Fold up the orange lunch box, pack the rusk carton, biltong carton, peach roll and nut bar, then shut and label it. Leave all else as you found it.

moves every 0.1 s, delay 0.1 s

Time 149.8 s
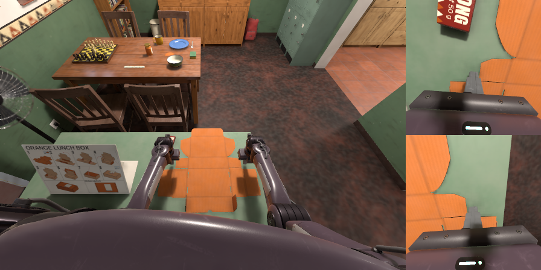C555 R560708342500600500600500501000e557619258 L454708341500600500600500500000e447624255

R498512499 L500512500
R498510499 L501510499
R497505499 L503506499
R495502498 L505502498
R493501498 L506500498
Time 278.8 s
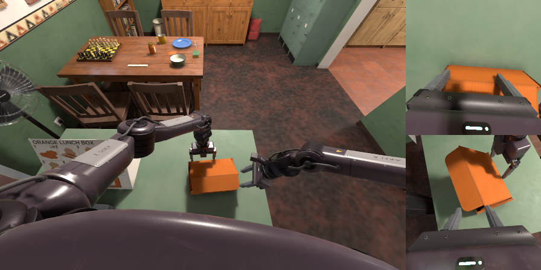C555 R539663303453588509520501598056e621558262 L499697342501599488600500508110e452589306

R463497503521493475500
R464498502520493476500 L499499499
R470503502517494480500e438527543
R476509501513496485500e447532526
R487516498508498492500e467523512
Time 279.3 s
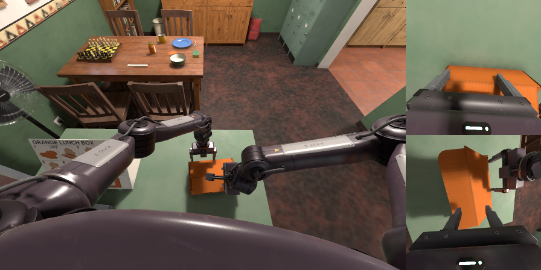C555 R520663305491592539497461592056e596566288 L499697342501599488600500507110e454589306

R496520497e486512503
R502514497
hold
hold
hold
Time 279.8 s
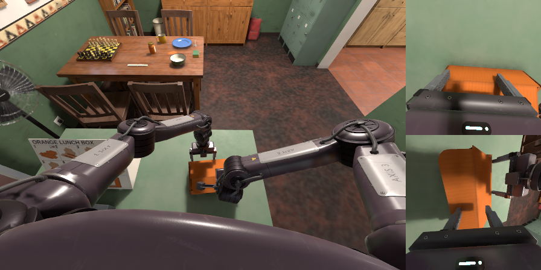C555 R517669305496589545493455589056e587573292 L499697342501599488600500508110e453589306

R499504499
R500508500
R500510502
R500510506
R499509509
